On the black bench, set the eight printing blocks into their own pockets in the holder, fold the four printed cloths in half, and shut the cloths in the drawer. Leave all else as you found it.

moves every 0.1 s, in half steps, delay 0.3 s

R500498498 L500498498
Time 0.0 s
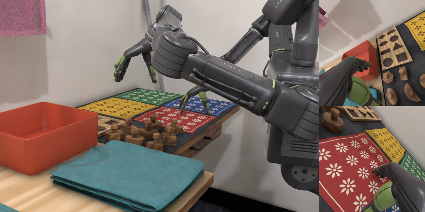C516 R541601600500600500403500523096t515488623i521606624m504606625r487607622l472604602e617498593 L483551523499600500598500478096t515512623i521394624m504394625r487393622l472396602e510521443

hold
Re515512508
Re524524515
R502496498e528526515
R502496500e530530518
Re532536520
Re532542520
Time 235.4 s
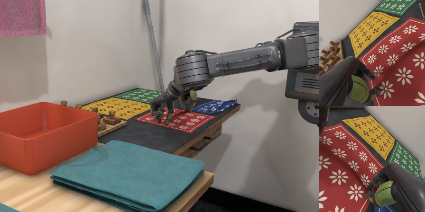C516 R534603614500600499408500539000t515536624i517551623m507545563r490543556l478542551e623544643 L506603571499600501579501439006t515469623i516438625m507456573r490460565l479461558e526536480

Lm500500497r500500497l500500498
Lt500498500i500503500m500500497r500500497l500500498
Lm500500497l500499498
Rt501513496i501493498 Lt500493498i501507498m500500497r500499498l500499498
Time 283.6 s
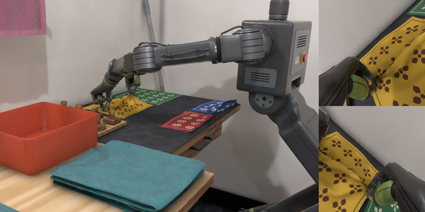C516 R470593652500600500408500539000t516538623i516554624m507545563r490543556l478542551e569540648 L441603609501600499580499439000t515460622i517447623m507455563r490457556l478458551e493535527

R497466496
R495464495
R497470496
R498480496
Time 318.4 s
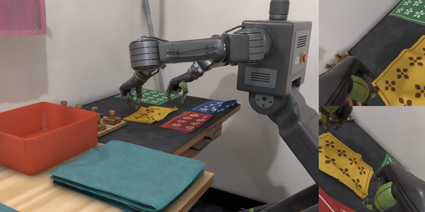C516 R521593621488599507409486539026t515518624i515576626m506543574r490541566l479539560e598549669 L475592586501600499579499439007t515469624i516438625m506456574r490460566l479461559e492528496

B519504478
B530506464
B533506461
B526504469
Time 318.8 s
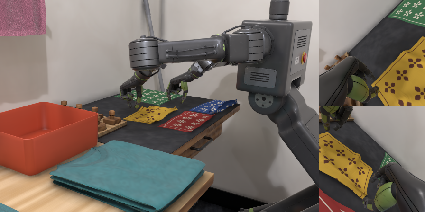C516 R521593623488599507410486540026t515518624i515576626m506543574r490541566l479539560e598549670 L475592589500600500578500438007t515469624i516438625m506456574r490460566l479461559e491528497

B512502487
hold
hold
hold
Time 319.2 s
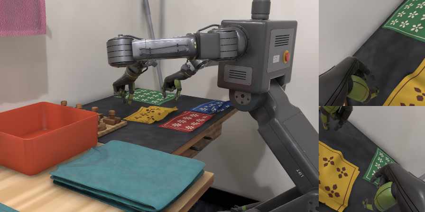C516 R515595639490599508414487549026t515518624i515576626m506543574r490541566l479539560e599549676 L465594609502600499572498430007t515469624i516438625m506456574r490460566l479461559e474528515

hold
hold
hold
hold
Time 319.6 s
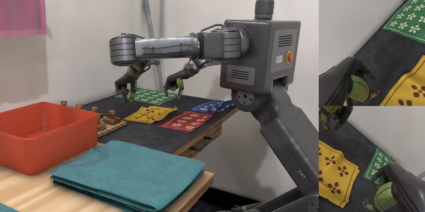C516 R517593636489599509414486549026t515518624i515576626m506543574r490541566l479539560e599549676 L468592607500600500572500430007t515469624i516438625m506456574r490460566l479461559e474528515

hold
hold
R498498520t500504500i500495500 L504498517t500507500i499493500
R493498541498498498500i500495499m500500499 L508500533500498500500t500508500i499491500
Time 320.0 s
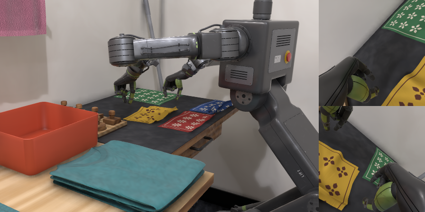C516 R516593637489599508414486549026t515518624i515576626m506543574r490541566l479539560e598549676 L467593608501600499572499430007t515469624i516438625m506456574r490460566l479461559e474528516

R490498563496496498500i500496500m499500500 L512500550t500507500
R489498577496494498500t500505499i500495499m500500499l500500499 L515498562500498500500
R488498585497494496500t500501500i500500501m500500501l501500500 L518498569500496502500i500499500
R488498587498494496500t500505499i500495499m500500499l500500499e524470515 L518498571
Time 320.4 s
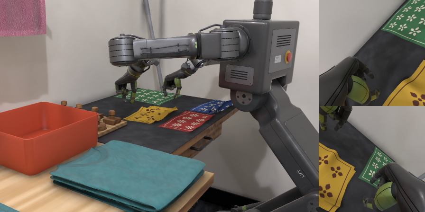C516 R515593643490599507413488548021t515522624i515571625m506543574r490541566l479539560e601547677 L468593612501600500572499431016t515475624i515431625m506456574r490460566l479461559e474529519

R485496591498494498500t500499501i500501500m500500501l500500501e521472513 L516500572500496500500
R485496591496494498500 L516500572
R485498591497494496500 L517500573502496500500
R485498591498494496500t500499500 L518498571502496502500
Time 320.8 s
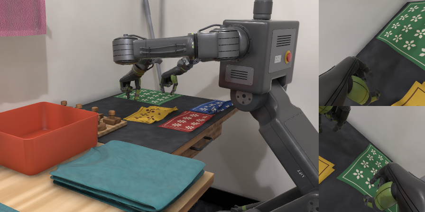C516 R512594662493600505411492544015t515525624i515568625m506543574r490541566l479539559e607542681 L471593628500600499574499433019t515477624i515429625m506456574r490460566l479461559e474530535

R485496589498496496500 L516498570
R486496587498496496500l500500499 L516498570500498500500
R487496579498494498500 L514498564502496500500
R488498567498494498500 L512498554
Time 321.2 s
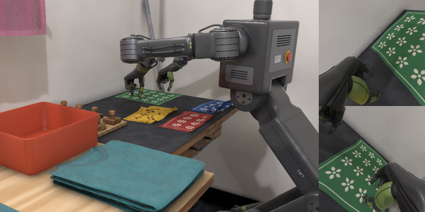C516 R508594682497600502409496540019t515523624i515570625m506543575r490541566l478539560e609539682 L474593644500600499576499435019t515477624i515429625m506456574r490460566l479461559e479531551

R492498551 L509498541502498502500
R494498536500498498500l501500500 L507498529
R496498518 L505498513
R500496504
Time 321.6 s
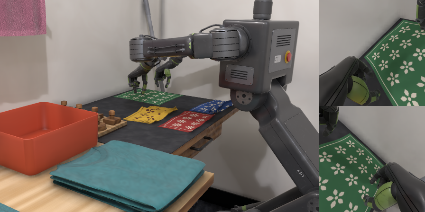C516 R505594699500600499407500537019t515523624i515570625m506543575r490541566l478539559e605537681 L477593658500600500577499436019t515477624i515429625m506456574r490460566l479461559e486532565

hold
hold
L500498498
hold
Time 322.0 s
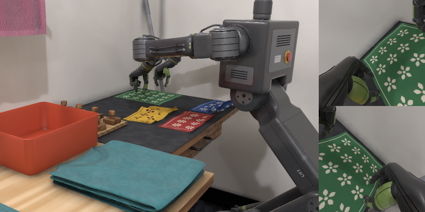C516 R505594703500600499407501536019t515523624i515570625m506543575r490541566l479539559e603537681 L478593661500600500577500436019t515477624i515429625m506456574r490460566l479461559e488533569

R498498498
R498498496
hold
hold
hold
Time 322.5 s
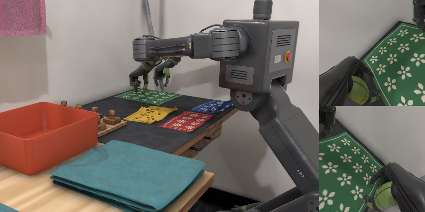C516 R505594703500600499407500536019t515523624i515570625m506543575r490541566l479539559e603537681 L478594661500600500577500436019t515477624i515429625m506456574r490460566l479461559e488533569

R498502500 L498502500
R496508503 L496508502
R491516505 L495516505
R491520507 L495520507
R491522509 L495522507500500500500
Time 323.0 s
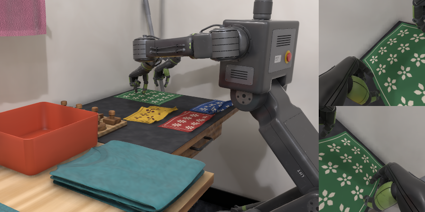C516 R504594703500600499407500536019t515523624i515570625m506543575r490541566l479539559e602538680 L477594661500600500577500436019t515477624i515429625m506456574r490460566l479461559e488533569

R491520507 L495520505
R493514505 L495514505
R496508502 L498508504
R498504500 L498504500
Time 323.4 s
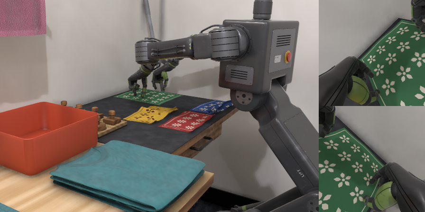C516 R502599705500600499407501536019t515523624i515570625m506543575r490541566l479539559e599540679 L476599663500600500577500437019t515477624i515429625m506456574r490460566l479461559e490535571

hold
R500496498
hold
hold
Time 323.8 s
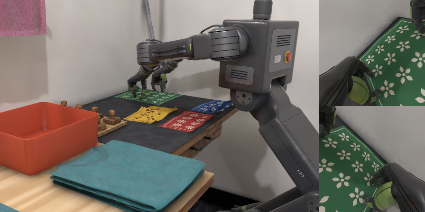C516 R501602706500600499407501536019t515523624i515570625m506543575r490541566l479539559e597541678 L475601664500600500577500437019t515477624i515429625m506456574r490460566l479461559e492537573

hold
L500498496
R500496496 L499498494
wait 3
R502500498 L500500498
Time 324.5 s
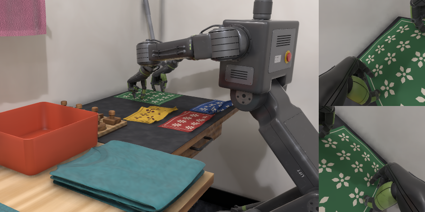C516 R501601706500600499407500536019t515523624i515570625m506543575r490541566l479539559e597541678 L475601664500600500577500437019t515477624i515429625m506456574r490460566l479461559e492537572

R502506498 L500506498
R500510498 L502512498
R498512496 L500512498
R500512496 L500512496
hold
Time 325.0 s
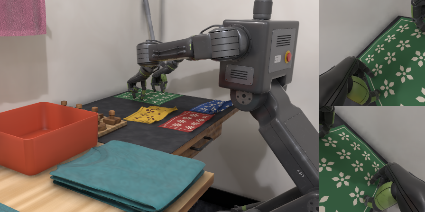C516 R501603706500600499407500536019t515523624i515570625m506543575r490541566l479539559e597542678 L475603664500600500577500436019t515477624i515429625m506456574r490460566l479461559e492537573

Ri499501500
L500510498
hold
R502510498i500501501 L500508496t501500501
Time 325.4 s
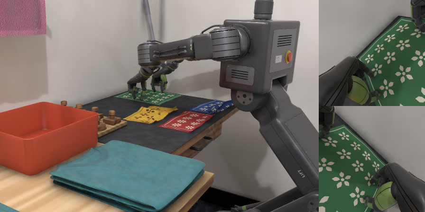C516 R501603706500600500407500536020t515522624i515570625m506543575r490541566l479539559e596542677 L475603664499600501577501436019t515477624i515429625m506456574r490460566l479461559e492538573

hold
Ri500502501
R502510496 Lt501500500
Rt501502500
Ri499503500
Rt501511500i500495500 Lt500494500i500509501
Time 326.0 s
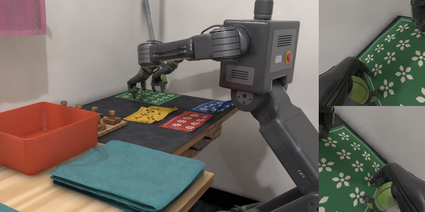C516 R501603706500600500407500536020t515522624i515570626m506543575r490541566l479539559e596542677 L475603664500600500577500436019t515477625i515429625m506456574r490460566l479461559e492538573

Lt500495500
Rt501501500i500494500 L502508496498500498500t500494500i500507500
R500510498500500498500t500503499i500495499 Lt500495500i501502499
R500508498t501511498i501492498m500500499 L503510494t500495500
Rt502519496i502487496m500500497r500500497l500500497 Lt500497499i501511498
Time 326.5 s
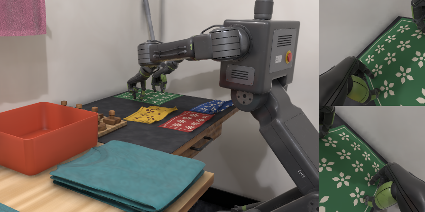C516 R501603706500600499407500536016t515524625i515567626m506543575r490541566l479539559e596542677 L475602665499600501577501436014t515473625i514432627m506456574r490460566l479461559e492538573

Rt502524494i502483495 Lt501493497i502518496m500500497r500500498l500500498
Ri502489496m500500497r500500497 Lt501487495i503524493r500500497l501500497
Rt501514496m500500497r500500497l501501498 Lt501488496i504521493m500500497r500500497
R500498498500500500500t499494502i498509503m500500503r500500503l500500503 L500496498500500500500m500500497r500500497l501499497
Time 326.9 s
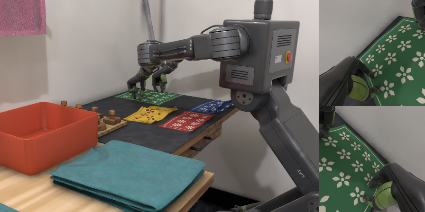C516 R501603706501600499407501536006t515529624i517556623m506543573r490541564l479539558e596542677 L475603664500600501577501436008t515468624i515433626m506456574r490460566l479461559e492538573

Rt500500501i499503502m500500501r500500502l500500502 Lm500500497r500500497
Rt501507498i501494498m500500498r500501499l500500499 Lt501494498i501508497m500500497r500500497l500500498
R502498496t501509497i502489496m500500497r500500497 L500496498t501493498m500500497r500500497l500500498
Rt501509497m500500497r500500497 Li501509497m500500497l500500498
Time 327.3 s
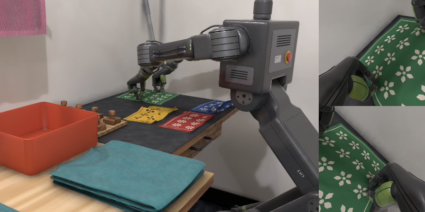C516 R501603706501600499407501536000t516539622i517554623m506543572r490540564l479540558e596542677 L475603664500600500577500437000t516460621i518449622m507456570r490460562l479460556e492538573

Rt500506498i500495499m500500497r500500497l501501498 Lt499507503i498489503m500500503r499499505l500501506
Rt500502499i500498500m500500497l501501498 Lr499498505
R500496498t500500501i500500501m500500497r500501497l500501498 L500494496r500499505l500500505
R500490498t500499501i500501501m500500497l500500498 L500490496m500500502r500500502
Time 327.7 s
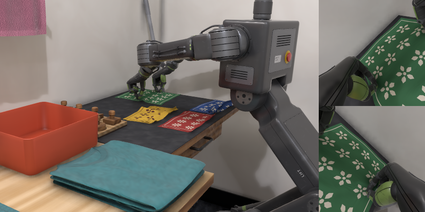C516 R501603706501600499407501536000t516541622i517550622m506543569r490541561l479540555e596542677 L474603665500600500577500437000t516460622i518450623m507456566r490460559l479460553e492538573

R500482496t500498501i500502501m500501498l500500499 L500484498m500500502
R500476496m500501501r500500501l500500501 L500478498m500500502r500501501
R502476496t500494501i499509501m500500508r500499507l500499506 L500478496m500500502
R502486498
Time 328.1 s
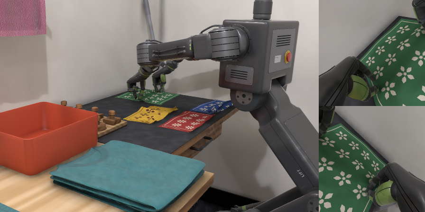C516 R501602706501600499407501536000t515539623i517552624m507544565r490541558l479541553e596542677 L474602664500600500577500436004t515467625i516439625m507456571r490459565l479461560e492537573

Ri499506501m500500503l500500503 Lm500500502
Rm500500502r500500502l500500502 L500498498
Rt500498500i499502500m500500502r500500502 Lt500501500
R500492498502500502500t500486500i499514500 L500492496502500502500t500513500i499488500
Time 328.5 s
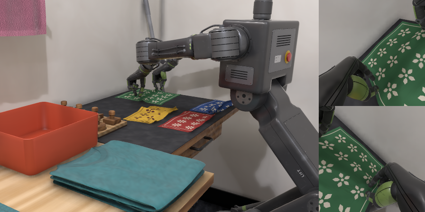C516 R501599706501600499407501536003t515534624i516560625m507544572r490540564l478540558e597540678 L474599664500600500577500437004t515467625i516439625m507456573r490460566l479461560e491535572

R498484496503500504500t500479500i499521500l501499501 L500486496t500523500i499477500
R496480498503500506500 L500484496502500504500
R494484497503500504500t500490500 L500488496
R492492499 L500492496502500502500
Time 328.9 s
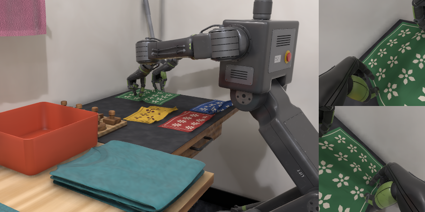C516 R501598707500600500407500537016t515525624i515569625m507544574r490540566l478540559e597540678 L474598664499600501577501436015t515474625i515432626m507456575r490460566l479461560e491535572

R488496499
R488496499 L498498498
R490496499
R492498499 L500498496
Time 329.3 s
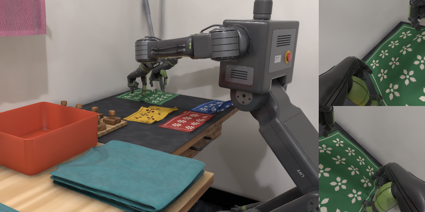C516 R500596707498600502407497536037t515511624i515582625m507544574r490540566l479539560e598540678 L474596664497600502577503437039t515490625i515416625m507456575r490460566l479461560e490534571

R492498499 L500498496
R494496499
hold
R498496496
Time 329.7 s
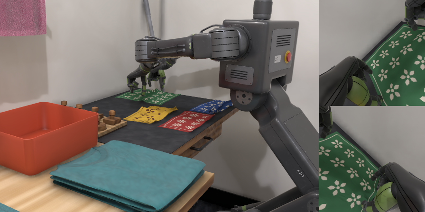C516 R497596707498600502407497536037t515511624i515582625m507544574r490540566l479539560e595540677 L474596664497600502577503437039t515490625i515416625m507456575r490460566l479461560e490534571

hold
R500498498
hold
hold
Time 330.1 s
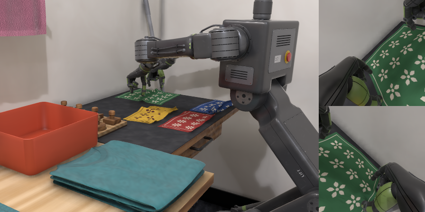C516 R496596707497600502407497536037t515511624i515582625m507544574r490540566l479539560e593540677 L474596664497600502577503437039t515490625i515416625m507456575r490460566l479461560e490534571

R500498496 L500498498
R503506494500498502500 L502506498500502500500
R507516495500496502500 L504516500500504500500
R508520497502496500500 L504522502500504500500
R506518497502496498500 L502520502502504500500
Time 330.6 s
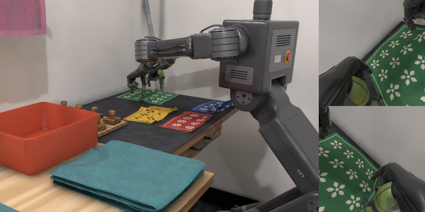C516 R496596707497600502407497537037t515511624i515582625m507544574r490540566l479539560e593540677 L474596664497600502577503437039t515490625i515416625m507456575r490460566l479461560e490534571

R504510497 L502510500
hold
hold
R500498498 L500498496
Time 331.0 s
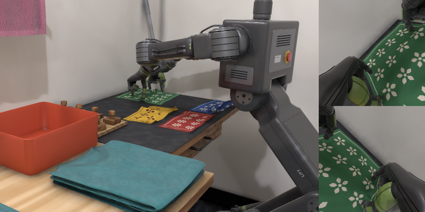C516 R497600707497600502406497533037t515511624i515582625m507544574r490540566l479539560e594542676 L475601665497600502575504434039t515490625i515416625m507456575r490460566l479461560e491536572

R500504498 L500502496
R500508496 L500508498
R500510496 L500510498
R500510498 L500510498
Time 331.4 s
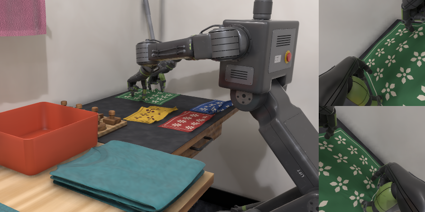C516 R497601707497600502406497533037t515511624i515582625m507544574r490540566l479539560e594543676 L475601665497600502575504434039t515490625i515416625m507456575r490460566l479461560e491537572

R502510496 L500510496
L498508496
R500508498 L498506498
hold
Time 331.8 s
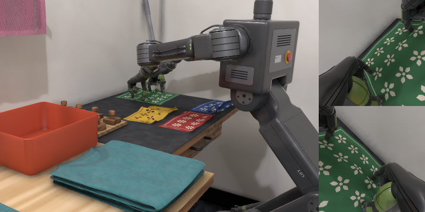C516 R497602707497600502406496533037t515510624i515582625m507544574r490540566l479539560e594543676 L475603665497600502575504434039t514490624i515416625m507456575r490460566l479461560e492538572

Lt501500500
R502508498500500502500t501502500
L500506496
hold
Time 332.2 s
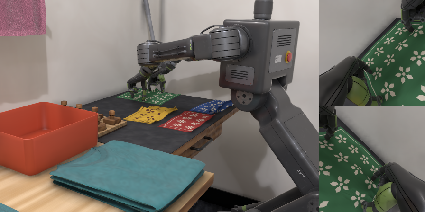C516 R497602707498600502406497533038t514510624i515582625m507544574r490540566l479539560e593543675 L475603665497600502575503434039t514491624i515416625m507456575r490460566l479461560e492538573

Rt501508500i500494500 Lt501494500i500506500
R502506496t500513500i500488500 Lt500488500i500512500
Ri500488500 L500504496i500512500
Rt501504500i501498500 Lt501500500i500509500
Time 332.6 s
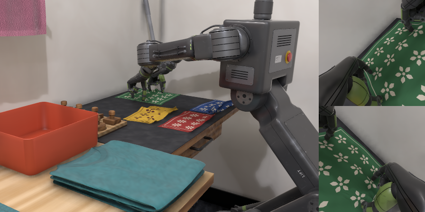C516 R497602707497600502406497533038t515510624i515582625m507544574r490540566l479539560e593544675 L475603665497600502575503434039t515490624i515416625m507456575r490460566l479461560e492538573

Rt501511499i501493499m500500499r500500498l500500498 Lt502494499i501504499m500500499
Rt502518498i502487497m500500497r500500497l500500497 Lt501501500i500505500
R500506498t502522497i502485496 Lt501493500i501506499
Rt501521497i501489497m500500497r500500497l501500497 Lt501494500i500502500
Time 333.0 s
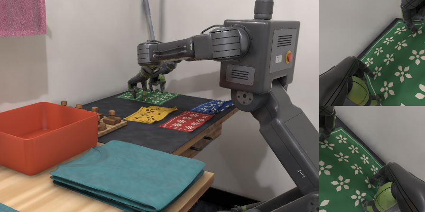C516 R498602707497600502406497533030t515513624i515572625m507544574r490540566l479539560e593544676 L475603665497600502575503434030t514488624i515429626m507456575r490460566l479461560e492538572

Rt501516496i500492498m500500497r500500497 Lt501486500
Rt500511498i500494499m500500497l501501498 L496502498t501493500i500503500
Rt501508498i501495499m500500497r500500497l500500498 Lt502486499i501510498m500500497r500500497l500500498
Rt500503500i500498500m500500497l500500498 Lt502480497i502517495l501500497
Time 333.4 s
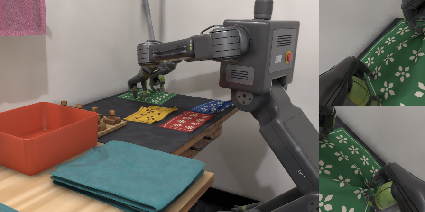C516 R498603707497600502406497533004t516530623i517556622m507544570r491540562l479539556e594544676 L475603665498600502575503434028t514489624i516434625m507456574r490460566l479461560e492538572

R500502498t500500501i500500501m500500497r499500497l500500498 Lt502480497i502514496m500500497r500500497
R500504498t499498501i499502502m500500497l500501498 Lt501483497i501510497m500500497r500500497l501499497
R500498498t499497501i499503502m500501498r500501499 L500498498500500500500t500501501i498484504m499500504r500500503l500500503
Rt499498501i499502501m500501500r500502500l500501500 Lt499503502i498491504m499500504l500500503
